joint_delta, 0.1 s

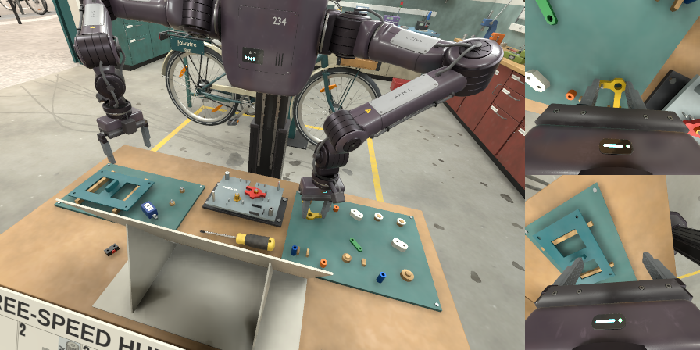R joints 113 82 -128 122 -76 -5 59, 350 -352 96, -1 0 -100, -94 34 1, 110. L joints 91 56 -123 119 -61 -15 -13, 354 233 13, 0 0 -100, 31 -95 0, 47. Torso joints 809. Base. Camera 905 165 548, -78 -14 -61, -24 97 8

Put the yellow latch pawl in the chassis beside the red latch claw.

R500500500500500500500500 L511506506512486506507489 B500500500
